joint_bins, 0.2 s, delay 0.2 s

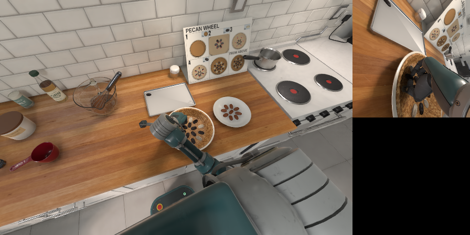R joints 0 12 -26 124 -30 -109 46, 392 -168 15, -15 -20 -97, 80 -60 0, 4, tips 18 33 106, 18 59 108, 7 45 64, -10 42 57, -22 41 52. Torso joints 819. Base. Head -24 58. Camera 114 -31 616, 48 -22 -85, -41 -91 0

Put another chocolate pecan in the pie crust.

129 128 128 129 128 127 127 27 128 126 127 128 131 128 128 127 130 128 128 129 128 128 130 128 128 128 128 128 128
